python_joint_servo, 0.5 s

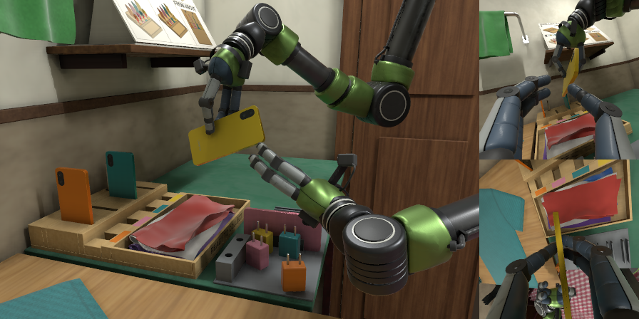R joints -18 11 114 34 -76 140, 558 16 236, 24 23 -94, -43 -85 -32, 2, tips 0 -9 145, 12 10 146, -12 10 146. L joints 15 -16 91 98 -91 -47, 458 111 201, 73 -52 45, -42 -85 -31, 25, tips 0 22 146, 12 -21 147, -12 -21 147. Torso joints 678. Base. Camera 467 710 350, 6 -97 -25, -100 -6 -1
right.servo_j([-0.308, 0.196, 1.985, 0.602, -1.330, 2.447])
right.gripper.move(0.002)
right.move_thumb(0.000, -0.009, 0.145)
right.move_index(0.012, 0.010, 0.146)
right.move_middle(-0.012, 0.010, 0.146)
left.servo_j([0.269, -0.281, 1.590, 1.715, -1.586, -0.822])
left.gripper.move(0.025)
left.move_thumb(0.000, 0.022, 0.146)
left.move_index(0.012, -0.021, 0.147)
left.move_middle(-0.012, -0.021, 0.147)
torso.move(0.678)
base.move(0.000, 0.000, 0.000)

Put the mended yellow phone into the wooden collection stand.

right.servo_j([-0.300, 0.213, 1.969, 0.619, -1.332, 2.457])
right.gripper.move(0.000)
right.move_thumb(0.000, 0.011, 0.134)
right.move_index(0.012, -0.008, 0.138)
right.move_middle(-0.012, -0.007, 0.139)
left.servo_j([0.137, -0.258, 1.570, 1.753, -1.483, -0.872])
left.move_thumb(0.000, 0.021, 0.146)
left.move_index(0.012, -0.020, 0.147)
